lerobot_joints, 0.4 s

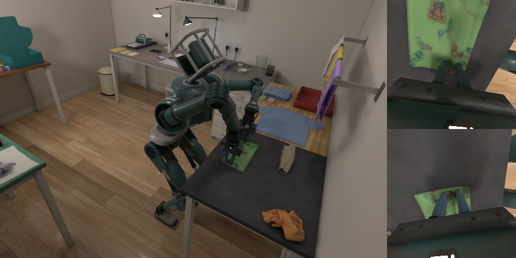R joints 132 8 -141 124 -65 39 174, 335 -86 776, 1 -4 -100, -100 1 -1, 23. L joints 87 50 -96 130 84 -80 -10, 334 144 776, 1 -9 -100, -100 1 -1, 22. Torso joints 247. Base. Camera 579 -985 1592, -38 73 -57, 86 50 6
{"right_j1.pos": 132.4, "right_j2.pos": 7.9, "right_j3.pos": -141.5, "right_j4.pos": 123.8, "right_j5.pos": -65.1, "right_j6.pos": 38.5, "right_j7.pos": 173.6, "right_grip.pos": 21, "left_j1.pos": 87.4, "left_j2.pos": 50.1, "left_j3.pos": -95.7, "left_j4.pos": 130.3, "left_j5.pos": 84.2, "left_j6.pos": -80.2, "left_j7.pos": -10.0, "left_grip.pos": 20, "t1.pos": 247.5, "forward.pos": 0.0, "left.pos": 0.0, "turn_left.pos": 0.0}

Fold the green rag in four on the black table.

{"right_j1.pos": 133.9, "right_j2.pos": 6.0, "right_j3.pos": -142.9, "right_j4.pos": 124.8, "right_j5.pos": -63.8, "right_j6.pos": 35.9, "right_j7.pos": 173.6, "right_grip.pos": 28, "left_j1.pos": 87.1, "left_j2.pos": 50.3, "left_j3.pos": -95.8, "left_j4.pos": 131.2, "left_j5.pos": 83.7, "left_j6.pos": -80.1, "left_j7.pos": -9.2, "left_grip.pos": 28, "t1.pos": 247.4, "forward.pos": -0.2, "left.pos": -0.1, "turn_left.pos": 0.0}
